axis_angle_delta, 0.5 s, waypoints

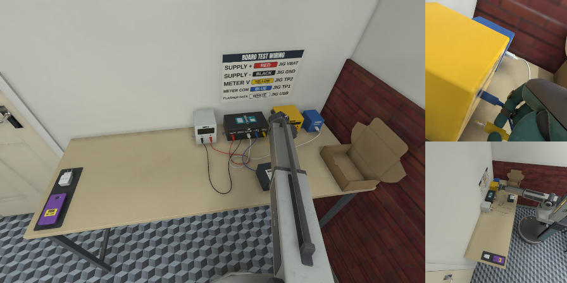R 864 -248 36, 27 3 -96, 11 -99 0, 0, tips 18 37 104, 20 58 104, 7 32 70, -7 28 64, -17 31 56. Base. Head 0 46. Camera 35 171 849, 69 0 -72, 0 -100 0

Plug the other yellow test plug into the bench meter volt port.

position: 1.3 0.2 0.0; rotation: -0.17 -0.69 -0.71 0.1; thumb: 0.2 1.1 -0.8; index: 0.1 -0.9 -0.5; middle: 0.0 0.0 0.0; ring: 0.0 0.0 -0.1; little: 0.0 0.0 0.0
base: 0.0 0.0 0.0
head: -0.1 0.0
